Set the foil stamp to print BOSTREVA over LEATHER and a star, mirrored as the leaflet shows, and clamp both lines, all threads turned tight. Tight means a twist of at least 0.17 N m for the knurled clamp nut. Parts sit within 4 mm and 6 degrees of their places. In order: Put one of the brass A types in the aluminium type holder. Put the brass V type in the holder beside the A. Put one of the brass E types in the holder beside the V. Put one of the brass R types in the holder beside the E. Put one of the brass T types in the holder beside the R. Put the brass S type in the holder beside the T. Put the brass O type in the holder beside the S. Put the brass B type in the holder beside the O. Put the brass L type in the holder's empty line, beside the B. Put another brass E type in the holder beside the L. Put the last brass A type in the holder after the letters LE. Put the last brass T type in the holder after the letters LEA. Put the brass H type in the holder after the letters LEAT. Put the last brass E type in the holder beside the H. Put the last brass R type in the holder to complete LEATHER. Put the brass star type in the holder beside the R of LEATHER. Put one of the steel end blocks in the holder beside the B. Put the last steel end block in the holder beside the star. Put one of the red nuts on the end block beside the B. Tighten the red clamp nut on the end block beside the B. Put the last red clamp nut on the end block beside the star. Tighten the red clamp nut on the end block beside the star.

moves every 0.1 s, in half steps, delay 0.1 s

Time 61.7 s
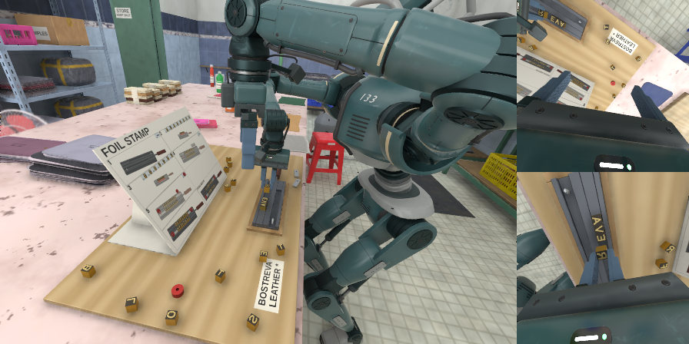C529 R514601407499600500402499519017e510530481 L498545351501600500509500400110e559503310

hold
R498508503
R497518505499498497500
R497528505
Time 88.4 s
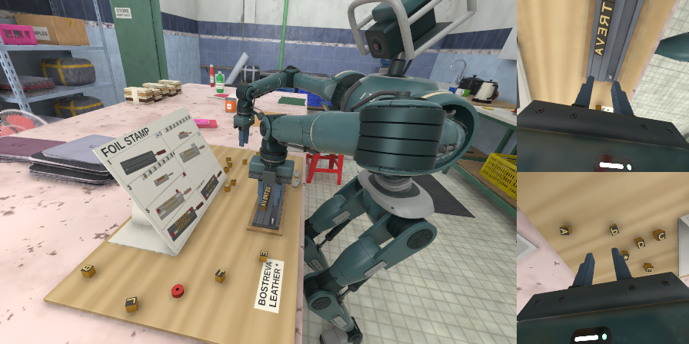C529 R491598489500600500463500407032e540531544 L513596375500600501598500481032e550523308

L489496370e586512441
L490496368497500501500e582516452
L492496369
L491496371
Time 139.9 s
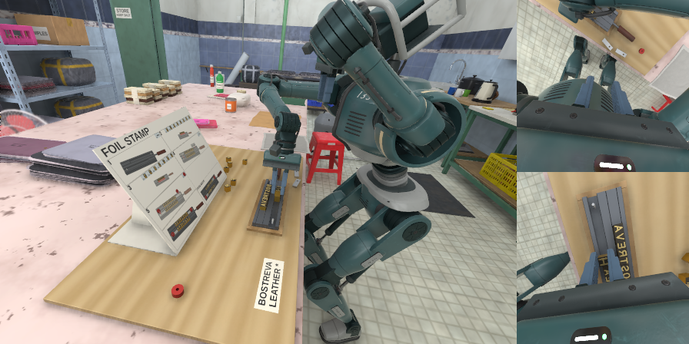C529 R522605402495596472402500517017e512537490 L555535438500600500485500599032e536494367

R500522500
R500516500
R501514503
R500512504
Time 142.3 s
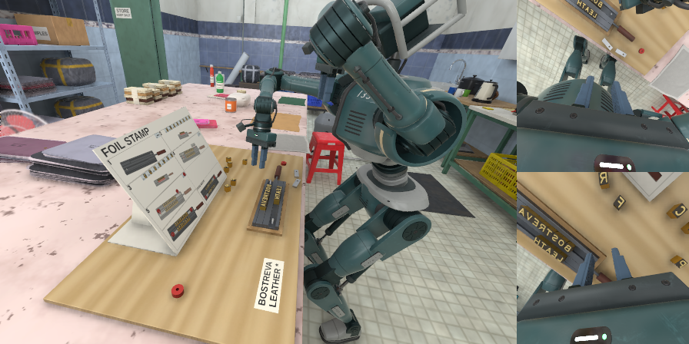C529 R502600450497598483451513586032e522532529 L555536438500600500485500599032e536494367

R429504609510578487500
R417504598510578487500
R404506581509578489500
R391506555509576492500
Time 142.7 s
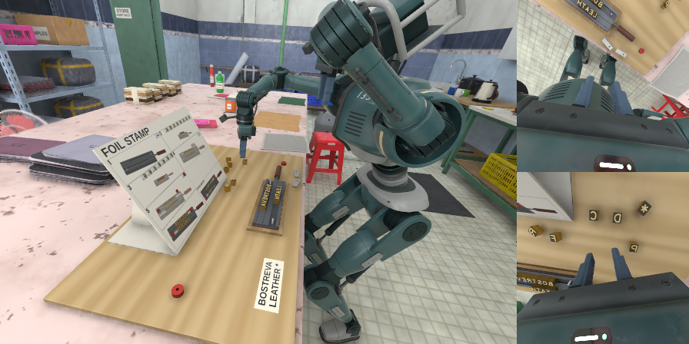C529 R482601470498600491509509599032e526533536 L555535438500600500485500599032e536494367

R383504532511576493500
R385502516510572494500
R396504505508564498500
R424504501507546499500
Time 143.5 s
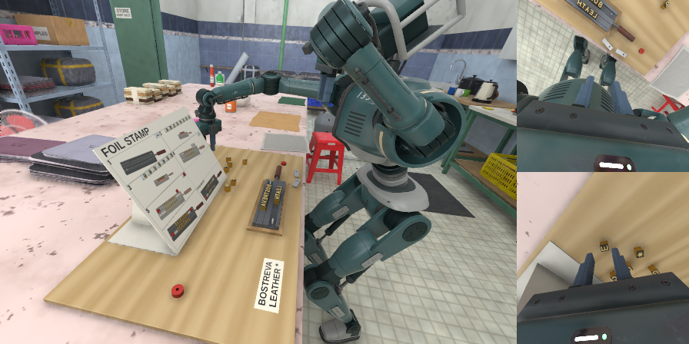C529 R455602474500600500564500577032e516535515 L555535438500600500485500599032e536494367

hold
R498504499
R499522502
R499542506502498501500
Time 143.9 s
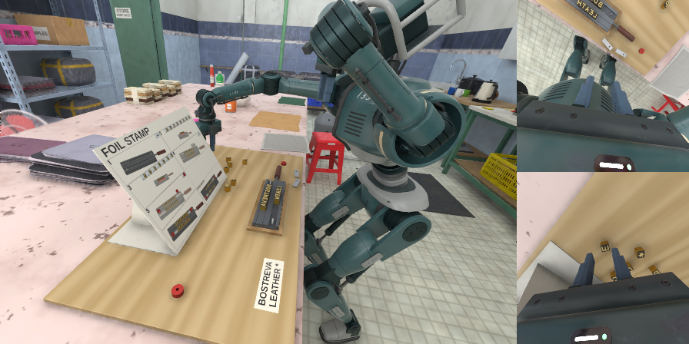C529 R454605474500600500563500578032e516536515 L555535438500600500485500599032e536494367

R499552506
R499548502
R499532502
R499518502
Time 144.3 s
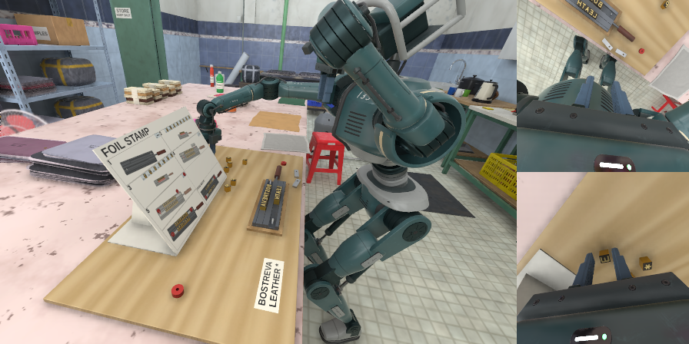C529 R454614475500600501563500578032e515541514 L555535438500600500485500599032e536494367

hold
hold
R501500498500500500477
Re499492497
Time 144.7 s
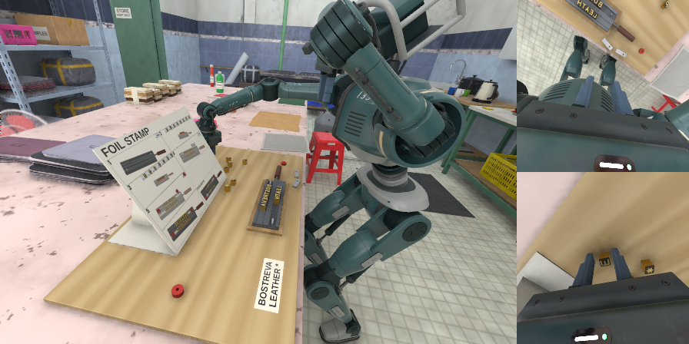C529 R454615475499600501563500578032e515542514 L555535438500600500485500599032e536494367

R500500500
hold
hold
hold
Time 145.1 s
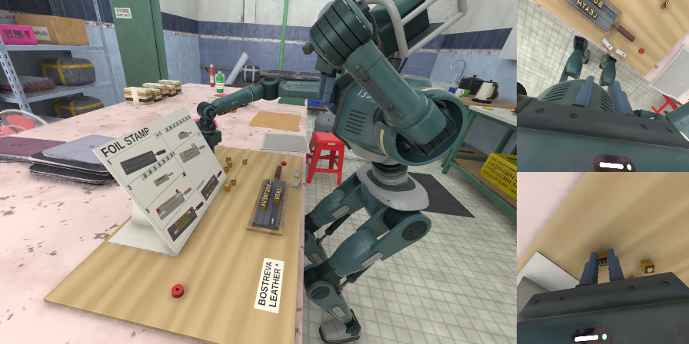C529 R454614475499600501563500578017e515541514 L555535438500600500485500599032e536493367

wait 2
R500486500
R504466500
R524438498499496502500
R550426496500488500500
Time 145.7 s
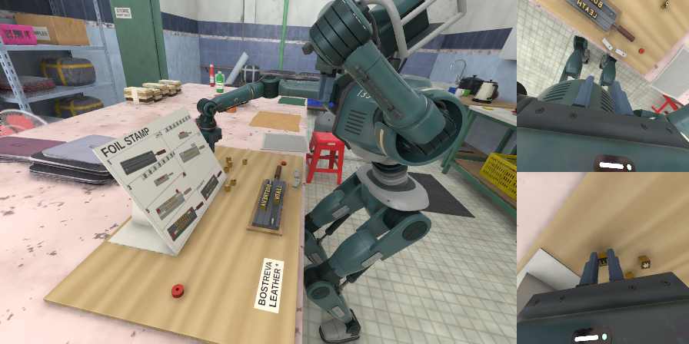C529 R458605474499600501561500579017e516536517 L555535438500600500485500599032e536493367

R586444494500472500500
R615474487499454497500
R627492471499436497500
R622498452499426497500
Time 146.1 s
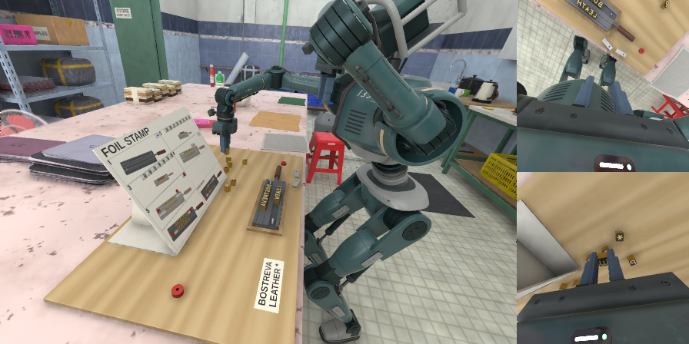C529 R479600471499600500533500594017e523531530 L555535438500600500485500599032e536493367

R609502429501422498500e495490488
R595504409501420498500
R582502392501420498500
R572502382498422499500
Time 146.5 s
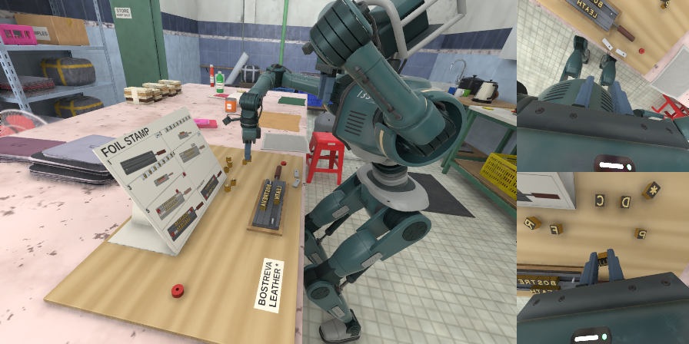C529 R500600452500600500475500597017e519529523 L555535438500600500485500599032e536494367

R560502378498422499500
R552502376500422500500
R550502375500422500500
R549500376498422499500
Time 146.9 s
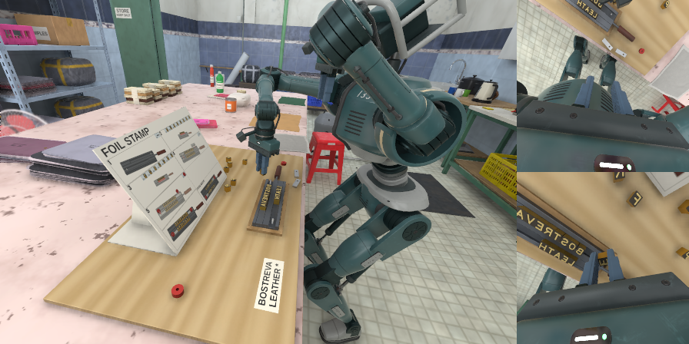C529 R512601425500600501425500566017e513531499 L555535438500600500485500599032e536493367

R545500383498428499500e500506387
R541502395497436501500e508502397
R530500423497452501500e510504425
R517500454499470502500
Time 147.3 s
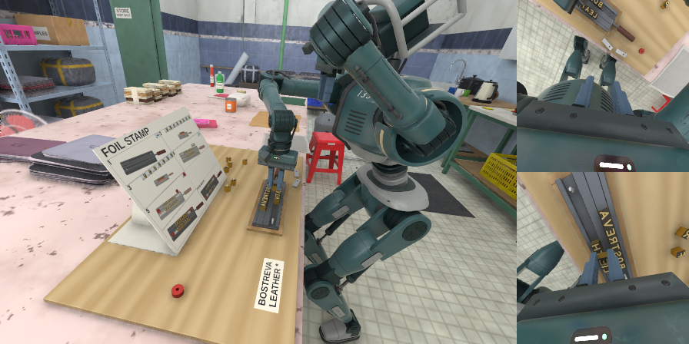C529 R522601402500600500402500521017e514532477 L555535438500600500485500599032e536494367

R506500478500486500500
hold
hold
hold
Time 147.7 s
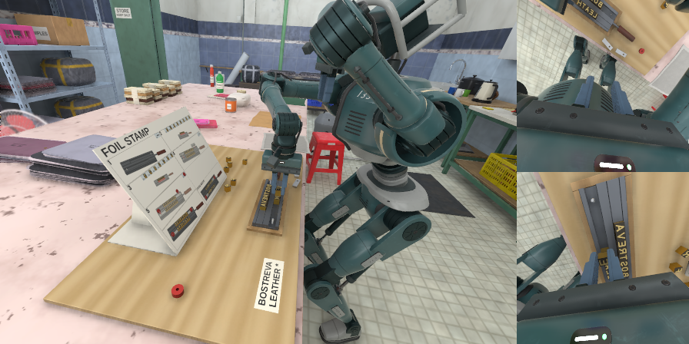C529 R522601401500600500402500517017e515533474 L555535438500600500485500599032e536494367

hold
R496506491497502501500
R493516484495502502500
R495524488
R498530496
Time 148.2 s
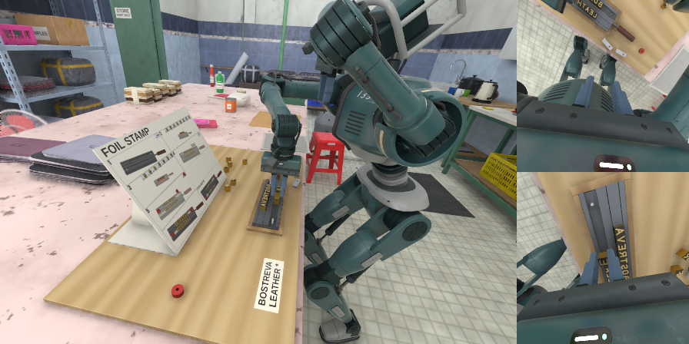C529 R521603399500600498402500518017e515535473 L555535438500600500485500599032e536494367

R498526499
R500520500
R500518500
R500516500
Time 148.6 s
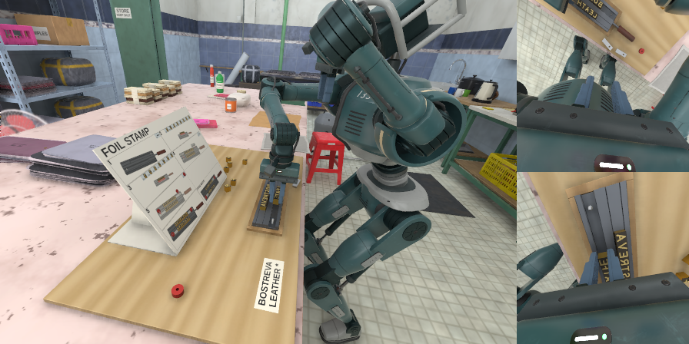C529 R521609398500600498402500518017e515537473 L555535438500600500485500599032e536494367

R501510503
R500508504
R500504504
hold
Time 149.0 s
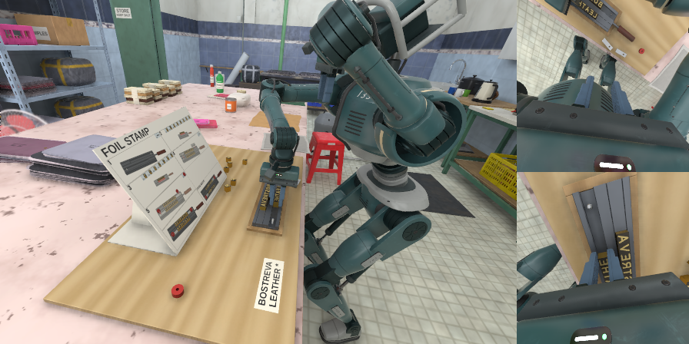C529 R521611399500600497402500518017e515538473 L555535438500600500485500599032e536494367

hold
R499500502500500500510
R499500502500500500508
hold
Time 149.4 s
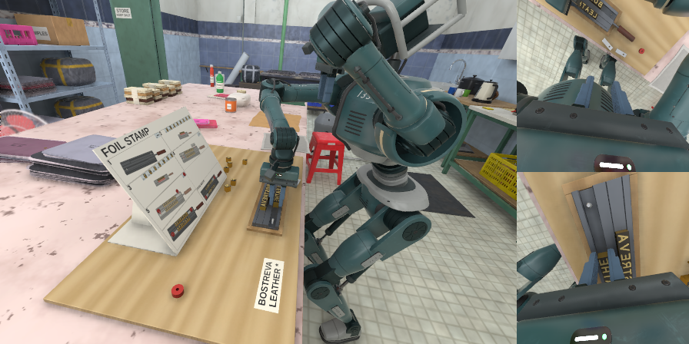C529 R521611399500600497402500518027e515538473 L555535438500600500485500599032e536494367

hold
R501498498
R500488500
R496472502
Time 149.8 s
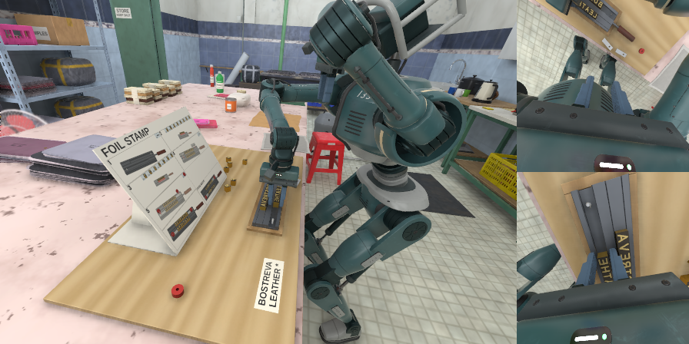C529 R521610399500600498402500518025e515538473 L555535438500600500485500599032e536494367

R479454513502496501500
R456448525502488501507
R428464542503472499500
R407486555503458499500
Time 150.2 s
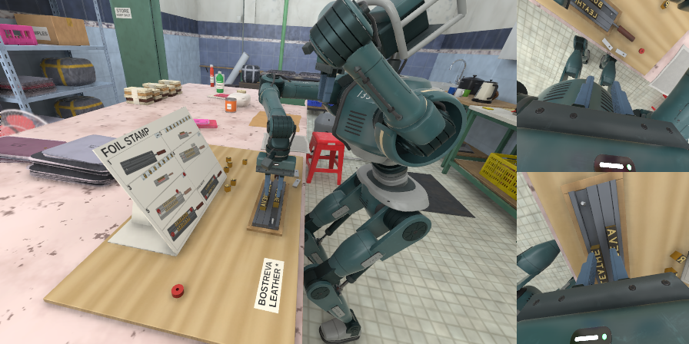C529 R512601405500600499400500508032e514533479 L555535438500600500485500599032e536494367

R396502563503444499500
R397510561502434501500
R404510556502434501500
R417508549502440501500
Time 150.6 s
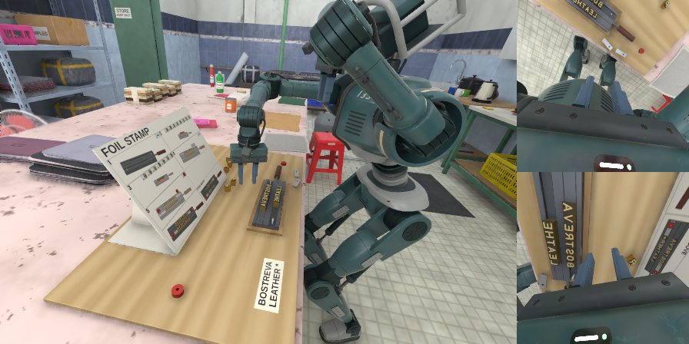C529 R490602417500600500407500463032e512535488 L555535438500600500485500599032e536494367

R441506535500456500500
R463504520499474502500
R483502509501488503500
hold
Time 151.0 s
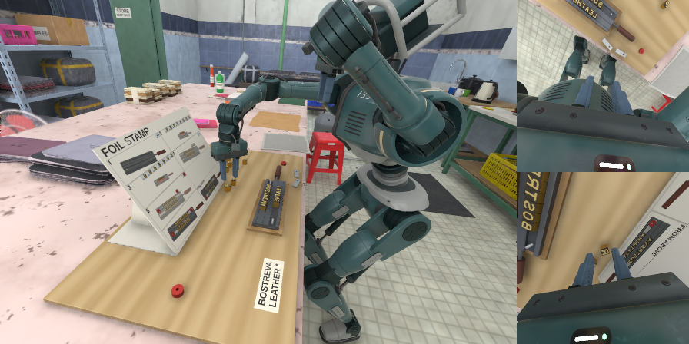C529 R481603423500600500418500443032e512537490 L555535438500600500485500599032e536494367

hold
R500522500500498500500
R502542501498494499500
R502550501
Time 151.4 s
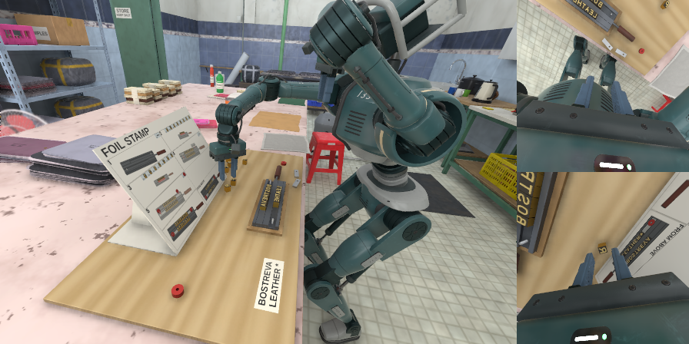C529 R481607423500600500419500441032e512539490 L555535438500600500485500599032e536494367

R500546500500498500500
R500532500
R500516500
R500504500500500500500
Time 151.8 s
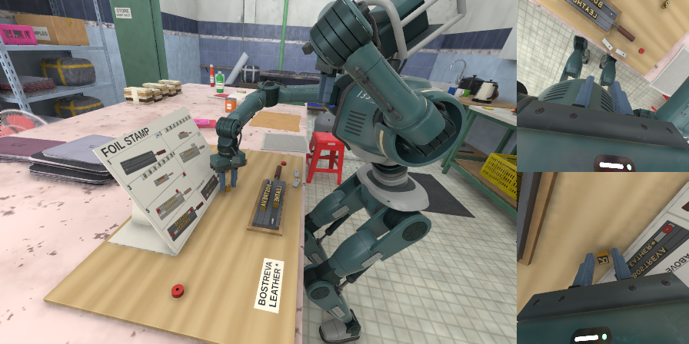C529 R481614423500600500420500440032e513543489 L555535438500600500485500599032e536494367

hold
R500500500500500500477
hold
hold
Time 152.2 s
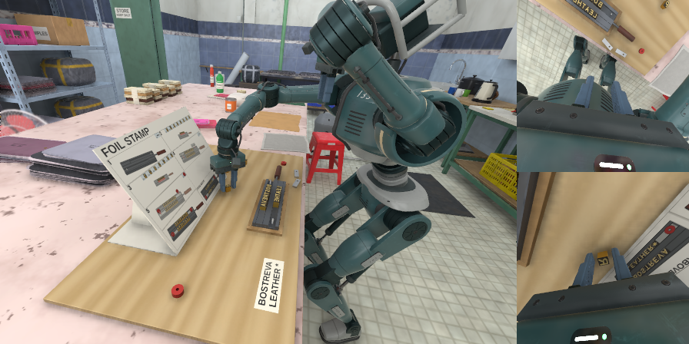C529 R481614423500600500420500440024e513543489 L555535438500600500485500599032e536494367

hold
hold
hold
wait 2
R500486500
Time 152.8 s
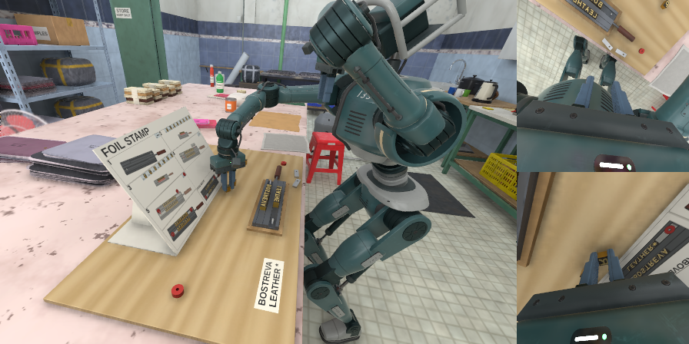C529 R481614423500600500420500440017e513543489 L555535438500600500485500599032e536494367

R504468498
R518444489500502500500
R536432477500508500500
R566446457500524500500
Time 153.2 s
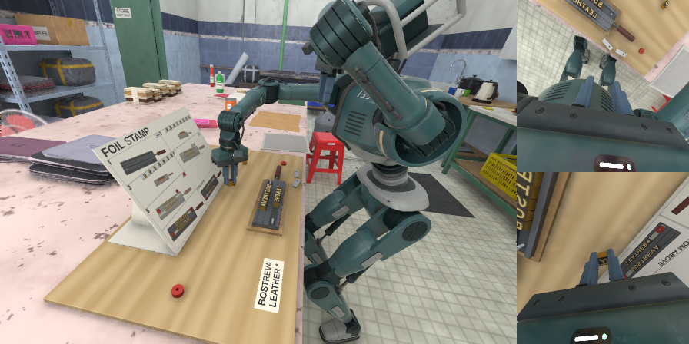C529 R486602419499600500417499445017e512537490 L555535438500600500485500599032e536494367

R593472438501542498500
R605492428501558498500
R606500431500570500500
R598502436500570500500e510486441
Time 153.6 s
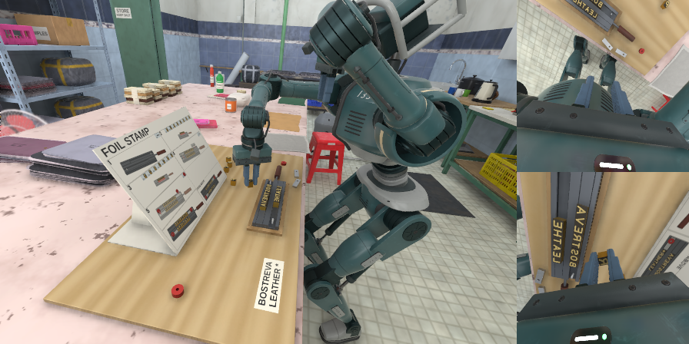C529 R506600406500600500402500480017e513534480 L555535438500600500485500599032e536494367

R587502444498564499500e511492444
R565502459498548499500e509498459
R539502476500530500500
R516502488501514498500
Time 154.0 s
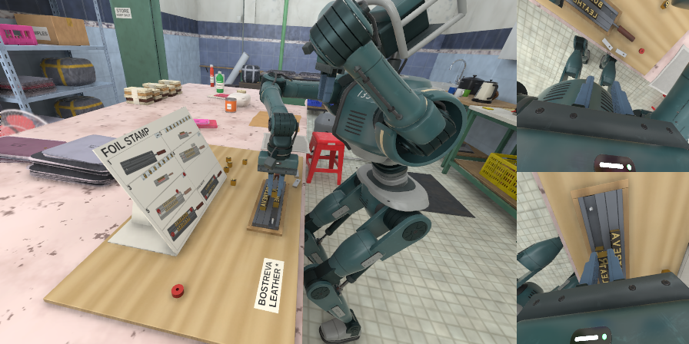C529 R521601397500600500401500517017e515533471 L555535438500600500485500599032e536493367

hold
R500500500
hold
R500500500
R497506494499500502500
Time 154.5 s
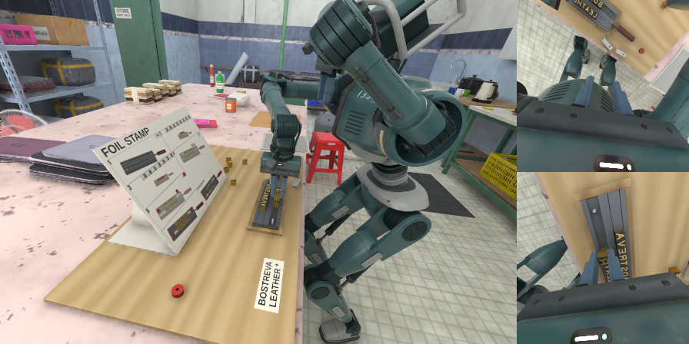C529 R521601397500600500402500518017e516533470 L555535438500600500485500599032e536493367

R496516486
R497526489499500502500
R498530495
R500526500
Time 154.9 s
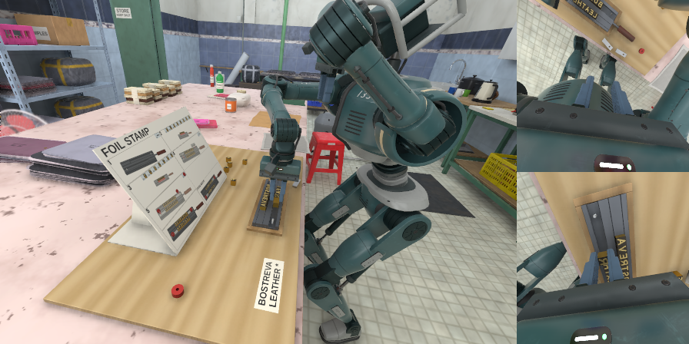C529 R520605395499600500402499518017e516536468 L555535438500600500485500599032e536493367

R500522500
R500518500
R499514502
R500510504
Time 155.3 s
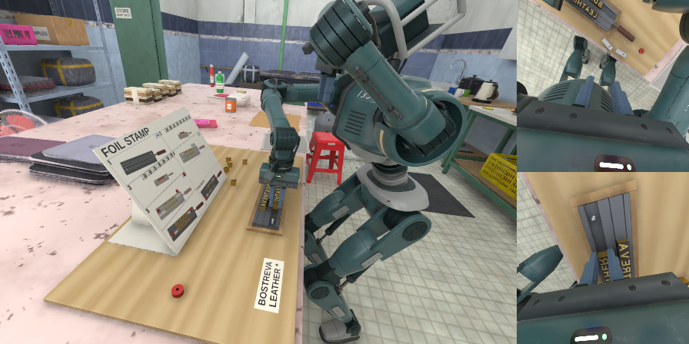C529 R520610395499600500402499518017e516538468 L555535438500600500485500599032e536493367

R502508505
hold
hold
hold
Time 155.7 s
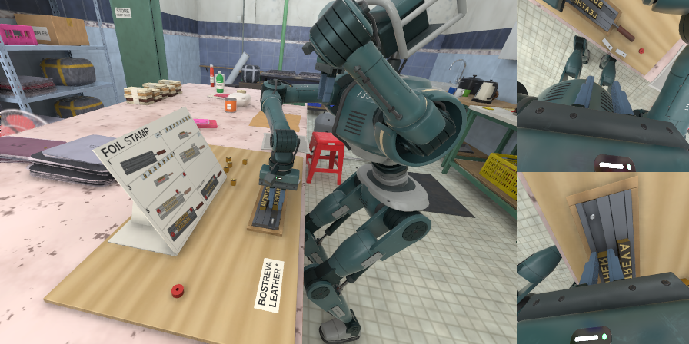C529 R521611395499600500402499518017e516538468 L555535438500600500485500599032e536493367

R499502502500500500510
R499502502500500500508
hold
hold
R500490500
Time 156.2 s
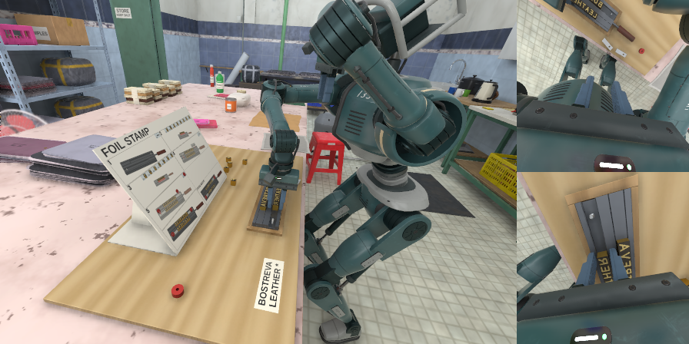C529 R521611396499600500402499518025e516538469 L555535438500600500485500599032e536493367

R500476500
R491460516
R475450548
R457456579500500500507
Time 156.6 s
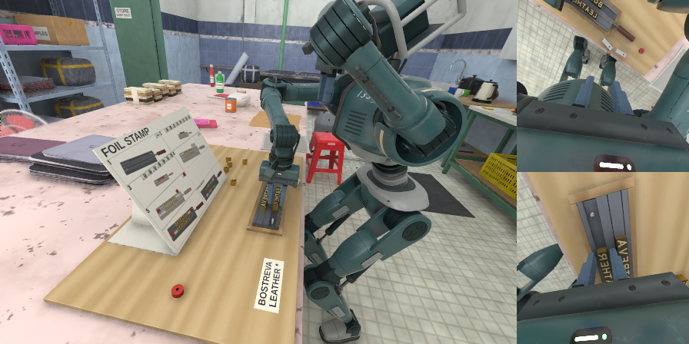C529 R519605398499600499402499518025e515534474 L555535438500600500485500599032e536493367

R446476603
R440492613500504500500
R436500618497508501500
R436502618496516502500
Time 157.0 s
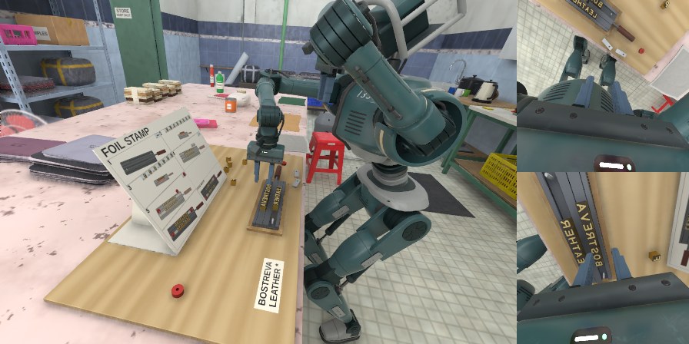C529 R507600421499600499402499520032e513531499 L555535438500600500485500599032e536493367

R437504619496522502500
R437506616494526503500
R437508616494528503500e534498598
R437506616494528503500e540500592
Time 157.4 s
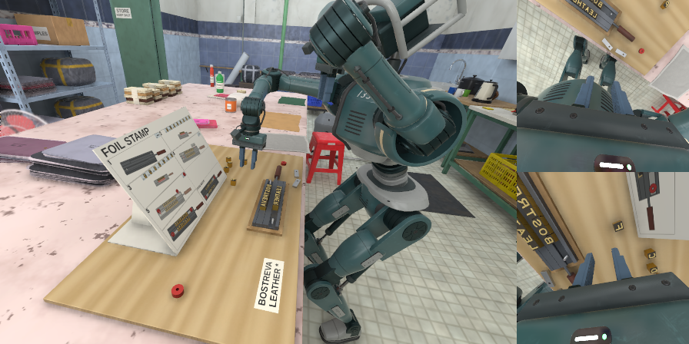C529 R491601450496600494408499539032e519532522 L555535438500600500485500599032e536494367

R437504616494528503500e541506581
R439506612492528502500
R443504605492526502500
R454504585495522502500
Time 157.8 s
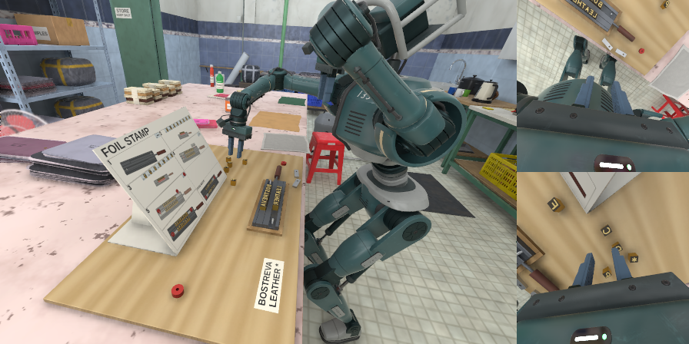C529 R478602474492599489418500557032e528534538 L555535438500600500485500599032e536494367

R470502557496514502500
R483502530499508502500
R493500512
hold
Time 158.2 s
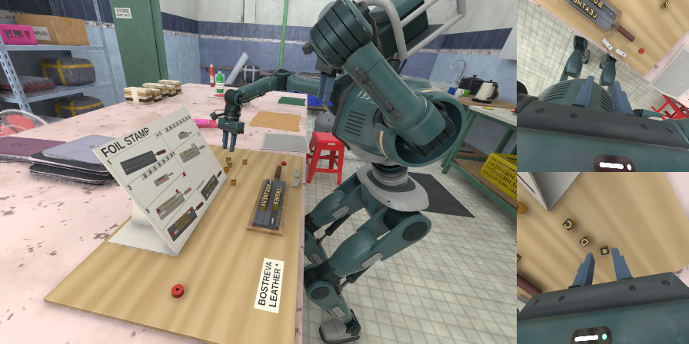C529 R474603482491599488422500563032e530535542 L555535438500600500485500599032e536494367

hold
hold
R499520497
R498540495
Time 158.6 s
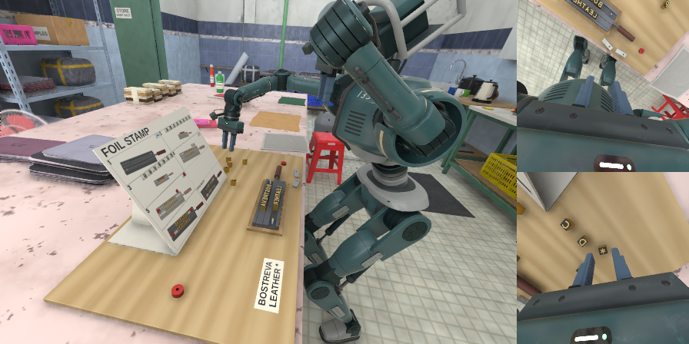C529 R474604482490599488422500563032e530536542 L555535438500600500485500599032e536494367

R498550495
R498544495
R498530496
R499516497499500502500
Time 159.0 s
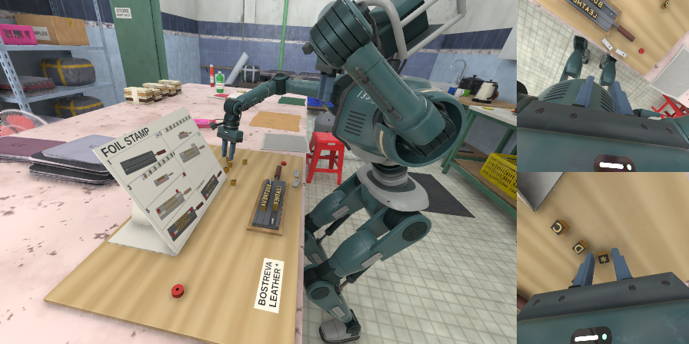C529 R473613481491599488422500563032e529540540 L555535438500600500485500599032e536494367

hold
hold
hold
R497500501500500500477
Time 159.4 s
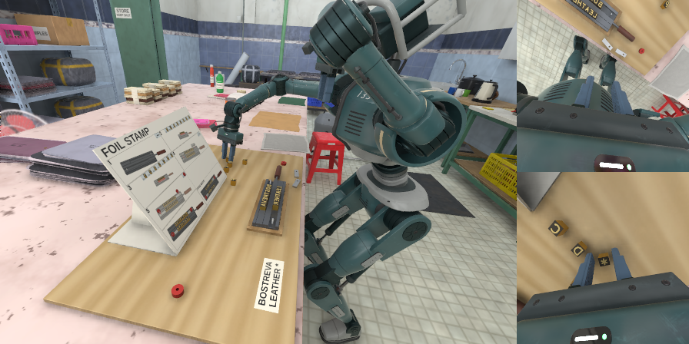C529 R473614481490599488422500563031e529540540 L555535438500600500485500599032e536494367

hold
R500500500
hold
hold
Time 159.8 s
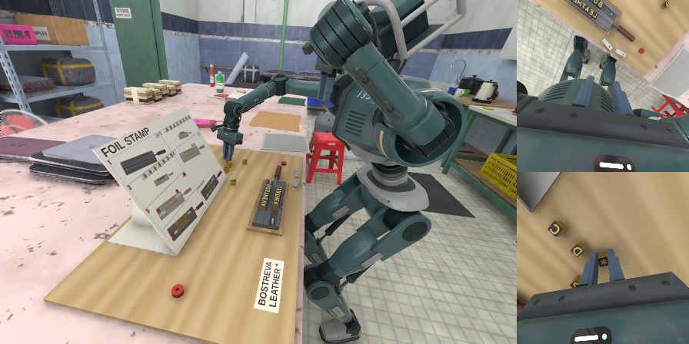C529 R473614481490599488422500563017e529540540 L555535438500600500485500599032e536494367

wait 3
R500486500
R502468497
R510448483
R521438463501498498500e493464489
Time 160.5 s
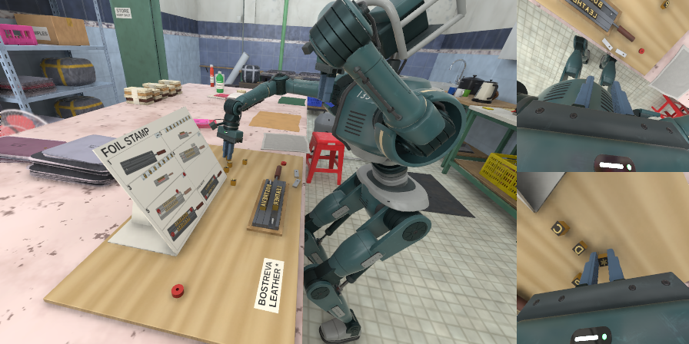C529 R474610480490599488422500563017e529538540 L555535438500600500485500599032e536494367

R536448433505494496500
R551470407508490493500
R557486395512486491500
R558492393512482491500
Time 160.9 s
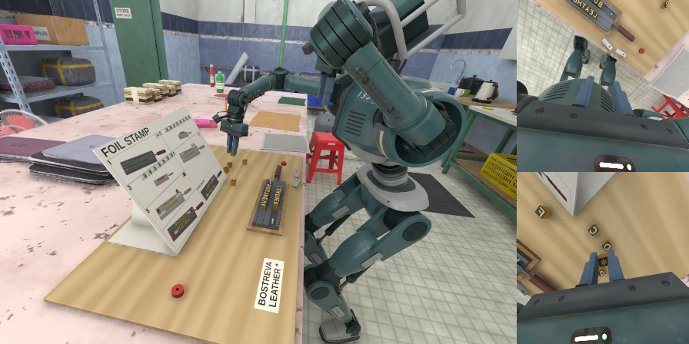C529 R482600464494599492419500559017e522532530 L555535438500600500485500599032e536494367

R558498393511480493500
R558502393510480494500
R559502391505480496500
R558500390501480498500
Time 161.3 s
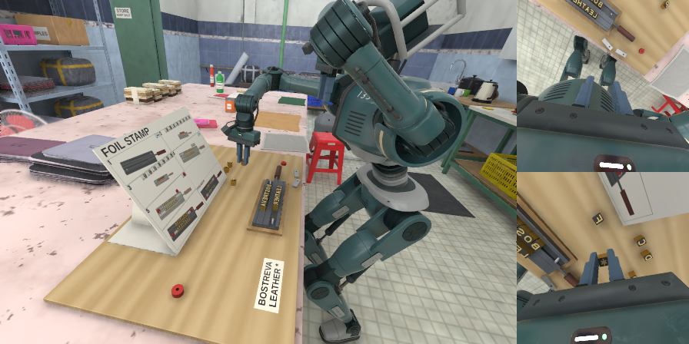C529 R497600438500600500410500544017e515531509 L555535438500600500485500599032e536494367

R557500392497480501500
R556502389495482502500e492500413
R556502389489482503500e497500411
R556502389486480504500
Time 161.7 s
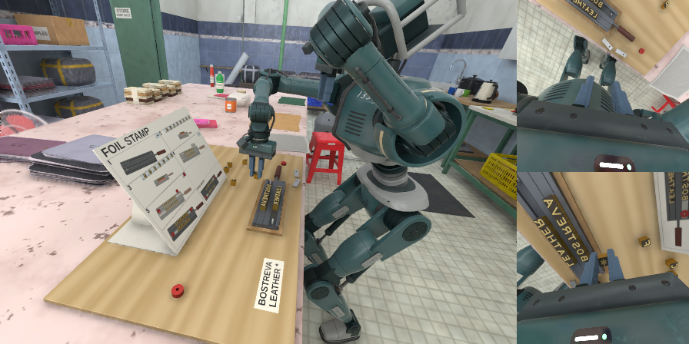C529 R508600417499600498405500533017e513531489 L555535438500600500485500599032e536493367

R552502396485482503500
R544500410486484504500
R531500437489488503500
R520500461492494502500
